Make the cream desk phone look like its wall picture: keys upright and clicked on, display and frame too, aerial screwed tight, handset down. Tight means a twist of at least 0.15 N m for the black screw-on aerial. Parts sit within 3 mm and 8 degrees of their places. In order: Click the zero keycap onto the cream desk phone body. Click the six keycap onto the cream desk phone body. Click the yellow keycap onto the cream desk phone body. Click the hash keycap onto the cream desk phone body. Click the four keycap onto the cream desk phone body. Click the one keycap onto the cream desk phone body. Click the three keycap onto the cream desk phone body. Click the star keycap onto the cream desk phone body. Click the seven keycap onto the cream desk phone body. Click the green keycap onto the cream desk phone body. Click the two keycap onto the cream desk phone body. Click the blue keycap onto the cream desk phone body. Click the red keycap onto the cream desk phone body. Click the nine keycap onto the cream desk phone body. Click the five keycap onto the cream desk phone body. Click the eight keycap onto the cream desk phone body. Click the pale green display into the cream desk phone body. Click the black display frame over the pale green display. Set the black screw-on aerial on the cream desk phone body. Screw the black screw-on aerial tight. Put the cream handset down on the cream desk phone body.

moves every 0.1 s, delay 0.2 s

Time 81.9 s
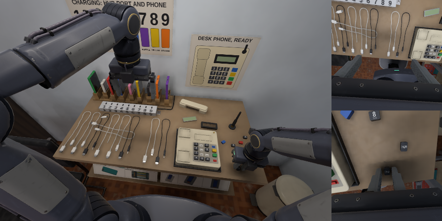C549 R578663308500600500598500478022e583541262 L473591345500600500599500488110e434537278

R499499500500500500478
hold
hold
hold
hold
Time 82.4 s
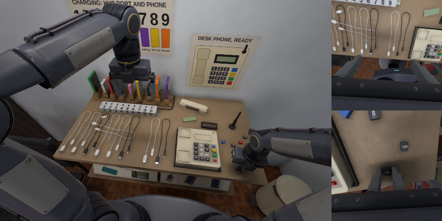C549 R577663308500600500597500478021e583541263 L473591345500600500599500488110e434537278

hold
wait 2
R500493499
R498486500500497500500
R487479507500482500500
R476475515500467500500
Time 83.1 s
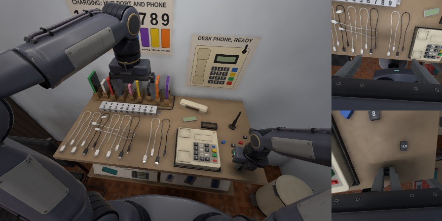C549 R577661308500600500598500478012e583541262 L473591345500600500599500488110e434537278

R467474521500455500500
R463476522500449500500
R460483523500448500500
R458488525500448500500
R457496526500448500500
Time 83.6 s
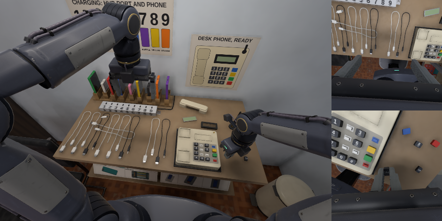C549 R563649318500600500588500547012e582540260 L473591345500600500599500488110e434537278

R459502524500450501500e498512538
R465507521500458501500e498514537
R474509515501471500500
R485506508501485500500
hold
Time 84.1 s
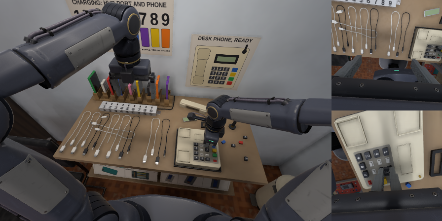C549 R542649331500600499522501598012e580544278 L473591345500600500599500488110e434537278

hold
R501500499
R501500499500500500500
hold
R500502499
R500506498
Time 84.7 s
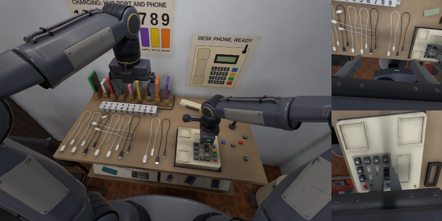C549 R540651332500600500513500599012e579546282 L473591345500600500599500488110e434537278

R500508498
R500507499
R500506499
R500506499
R500506499
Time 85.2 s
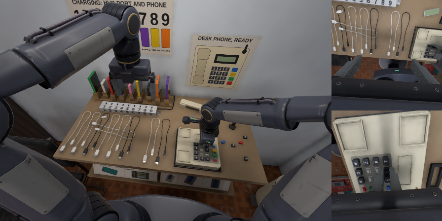C549 R540654332500600500513500599012e579547284 L473591345500600500599500488110e434537278

R500506499
R500506499
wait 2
R500502499
R500499499
hold
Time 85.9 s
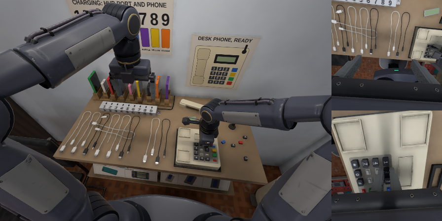C549 R540655332500600500513500599012e579547285 L473591345500600500599500488110e434537278

R500498499
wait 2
R500498499500500500510
R500498499500500500505
hold
R500499499
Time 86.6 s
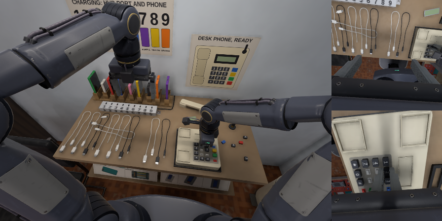C549 R540655332500600500513500599012e579547284 L473591345500600500599500488110e434537278

R500497499
R500491499
R508486501500507500505
R522486505500519500500
R537491508500530500511
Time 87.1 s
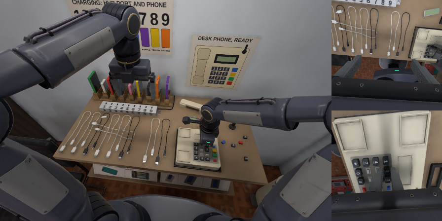C549 R540653332500600500513500599017e579547283 L473591345500600500599500488110e434537278

R546496510500538500500
R549502511500541500500
R547507511500541500500
R537512508501534500500
R522517504501524499500
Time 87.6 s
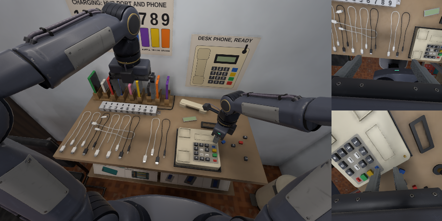C549 R559649336500600500564500577028e582545277 L473591345500600500599500488110e434537278

R509514501500513499500
R503507500500506500500
hold
hold
hold
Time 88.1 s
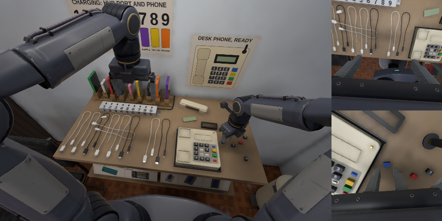C549 R571656339500600500589500546028e584547280 L473591345500600500599500488110e434537278

R499510500
R499519500
R499518499
R499512499
hold
